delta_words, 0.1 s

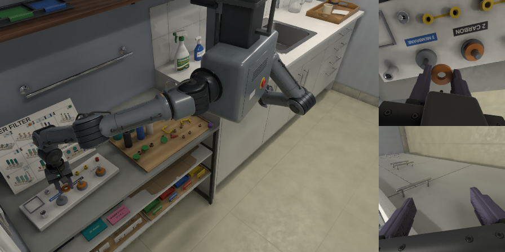R 485 1052 1494, 42 70 58, -37 71 -60, 94. L -534 1016 785, 1 100 0, 88 -1 47, 36. Base. Camera 1118, 0 65 76, 100 0 0

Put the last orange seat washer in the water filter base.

R right 0 L left 23 down 7 near 19 ccw 2 tipleft 1 close 5 B500500500
